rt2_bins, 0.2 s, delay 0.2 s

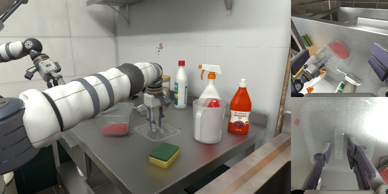R 602 -187 27, 10 1 -100, -92 39 -9, 35. L 397 129 168, 8 -56 -82, 34 79 -51, 120. Camera -94 -567 373, 82 51 -27, 52 -85 -2

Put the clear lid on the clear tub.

0 128 128 128 128 128 128 229 128 128 128 128 128 128 0
